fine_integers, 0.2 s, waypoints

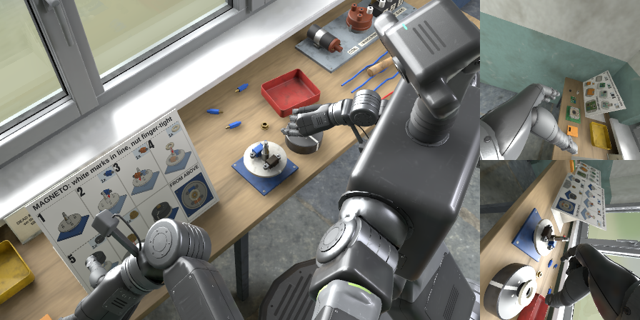R 311 -263 125, 57 -41 -71, 58 82 -1, 52, tips 15 1 124, 14 93 125, 6 43 74, -10 40 66, -21 39 60. L 375 479 462, 76 -1 -65, 11 -98 14, 96, tips 15 12 123, 21 -106 124, 4 -106 125, -13 -107 122, -28 -104 102. Base. Camera -7 601 1237, 30 -50 -81, -87 -49 -2
31121,-26265,12487,7192,22671,-3077,5203,1527,97,12443,1446,9276,12534,629,4323,7424,-990,4030,6619,-2113,3874,5998,37513,47947,46164,27711,2520,12713,9600,1501,1197,12309,2112,-10564,12424,394,-10617,12530,-1257,-10691,12154,-2815,-10438,10222,0,0,0

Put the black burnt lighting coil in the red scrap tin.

31798,-21450,13685,5836,23820,-2296,5227,1446,91,12433,1453,9351,12508,631,4332,7404,-994,4038,6621,-2086,3865,6000,37518,47933,46195,27715,2524,12696,9600,1500,1195,12310,2112,-10563,12425,394,-10616,12531,-1257,-10692,12153,-2816,-10437,10222,-2,14,0
